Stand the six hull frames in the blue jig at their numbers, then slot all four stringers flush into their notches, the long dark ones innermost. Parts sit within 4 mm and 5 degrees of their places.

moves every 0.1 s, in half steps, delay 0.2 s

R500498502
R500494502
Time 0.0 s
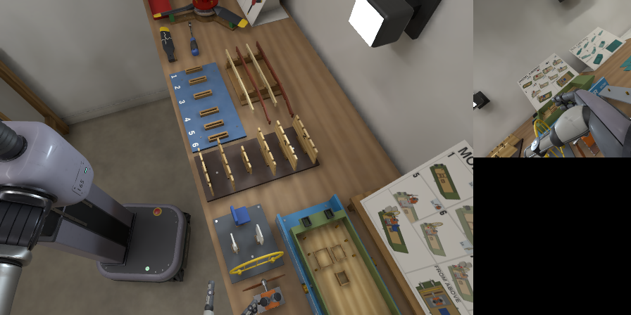C562 R489665253538502592592503462080t513490603i518589604m503590605r489590602e382639216

R500486502
R500472502
R500454502
R500442502
R498436502
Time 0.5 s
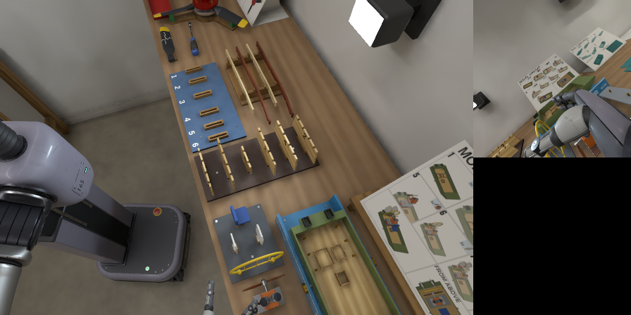C562 R489662253538502592592503462080t513490603i518589604m503590605r489590602e380639216

R498444502
R500456502
R500472502
hold
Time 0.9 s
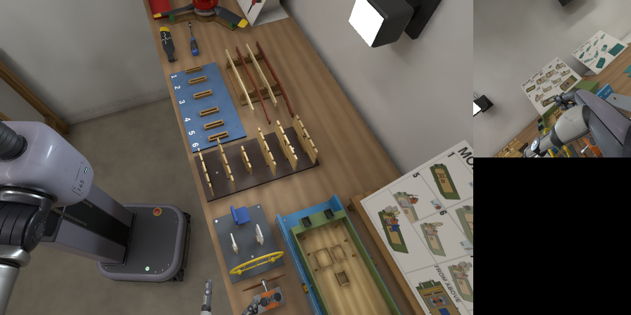C562 R489652253538501592592503462080t513490603i518589604m503590605r489590602e378637216

hold
hold
hold
hold
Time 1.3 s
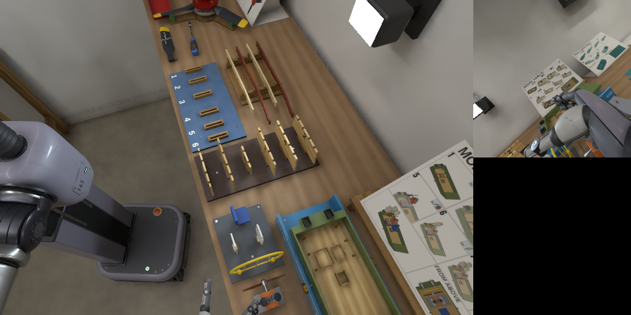C562 R489650253538501592592503462080t513490603i518589604m503590605r489590602e378636216

R500498504
R500498506
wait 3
B500501501
B501506504
B502515509
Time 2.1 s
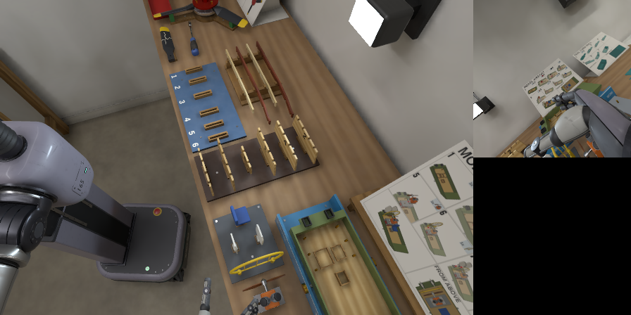C562 R489650254538501592592503462080t513490603i518589604m503590605r489590602e378636216

B503527515
B503538521
B504547527
B504554531
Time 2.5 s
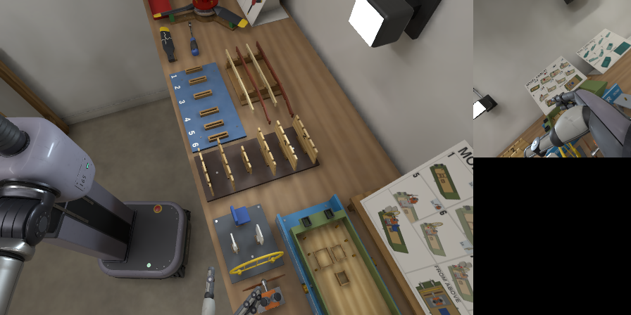C562 R492650265535501594594504465080t513490603i518589604m503590605r489590602e384636227

B505561535
B505566538
B505569540
B505570541
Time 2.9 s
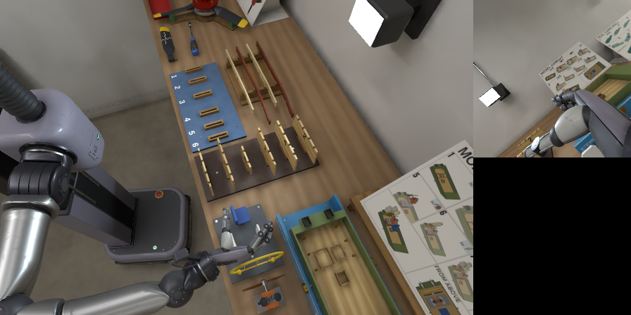C562 R499650302526501596596503474080t513490603i518589604m503590605r489590602e396636255

B505570540
B505568539
B505564537
B505558534
